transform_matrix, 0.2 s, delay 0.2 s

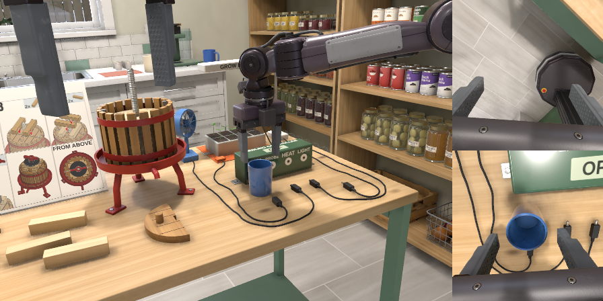R 523 -121 101, 0 0 -100, -55 -84 0, 74. L 404 380 353, 0 0 -100, 0 -100 0, 110. Camera 166 592 399, 50 -79 -34, -85 -52 -5
right matrix: 0.838 -0.545 0.001 0.523 -0.545 -0.838 -0.002 -0.121 0.001 0.001 -1.000 0.101; gripper: 0.074
left matrix: 1.000 0.000 -0.001 0.404 0.000 -1.000 -0.002 0.380 -0.001 0.002 -1.000 0.353; gripper: 0.110

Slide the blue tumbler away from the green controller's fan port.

right matrix: 0.839 -0.545 0.000 0.522 -0.545 -0.839 -0.002 -0.120 0.001 0.001 -1.000 0.093
left matrix: 1.000 0.000 -0.001 0.404 0.000 -1.000 -0.002 0.380 -0.001 0.002 -1.000 0.354
